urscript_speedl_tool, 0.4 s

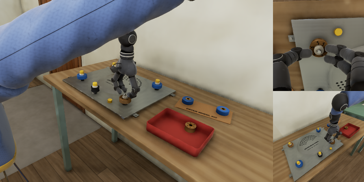R -27 414 790, 0 100 0, -66 0 75, 29, tips 0 -27 159, 15 25 160, -15 25 160. Base. Camera 466, 3 45 89, 100 -6 0

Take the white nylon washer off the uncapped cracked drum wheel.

speedl(in_tool([-0.001, 0.000, 0.034, 0.00, 0.00, 0.00]), a=5)
rq_move(229)
set_thumb([0.000, 0.025, -0.001])
set_index([0.000, -0.011, 0.000])
set_middle([0.000, -0.013, 0.000])
set_base([0.000, 0.000, 0.000])
